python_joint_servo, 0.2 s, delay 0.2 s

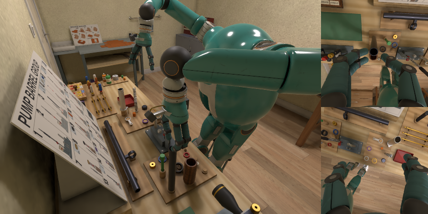R joints 127 66 -98 113 -70 67 -56, 445 -109 334, 21 16 -97, 58 -82 -1, 126, tips 0 -76 145, 12 74 147, -12 74 147. L joints 87 92 -70 107 -77 88 -40, 424 378 259, 0 0 -100, 26 -97 0, 28, tips 0 24 145, 12 -22 146, -12 -22 146. Torso joints 475. Base. Camera 542 733 617, -19 -82 -54, -97 23 -1
right.servo_j([2.223, 1.154, -1.703, 1.973, -1.215, 1.166, -0.980])
right.gripper.move(0.126)
right.move_thumb(0.000, -0.076, 0.145)
right.move_index(0.012, 0.074, 0.147)
right.move_middle(-0.012, 0.074, 0.147)
left.servo_j([1.514, 1.603, -1.223, 1.864, -1.350, 1.536, -0.692])
left.gripper.move(0.028)
left.move_thumb(0.000, 0.024, 0.145)
left.move_index(0.012, -0.022, 0.146)
left.move_middle(-0.012, -0.022, 0.146)
torso.move(0.475)
base.move(0.000, 0.000, 0.000)

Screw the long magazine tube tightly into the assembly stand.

right.move_thumb(0.000, -0.075, 0.146)
left.servo_j([1.468, 1.595, -1.240, 1.885, -1.392, 1.480, -0.669])
left.gripper.move(0.029)
left.move_thumb(0.000, 0.023, 0.146)
left.move_index(0.012, -0.022, 0.147)
left.move_middle(-0.012, -0.022, 0.147)
